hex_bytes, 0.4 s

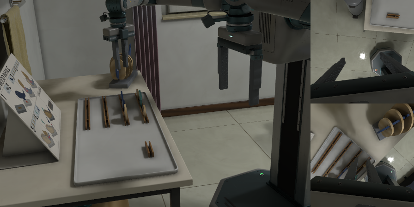R -166 463 1646, 0 100 1, 75 -1 66, 30. L 199 368 995, 0 100 0, -39 0 92, 128. Base. Camera 1353, -2 36 93, 100 5 0

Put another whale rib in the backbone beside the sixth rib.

4285928E37EE7F1AAFC468007FC802800800800000800800800
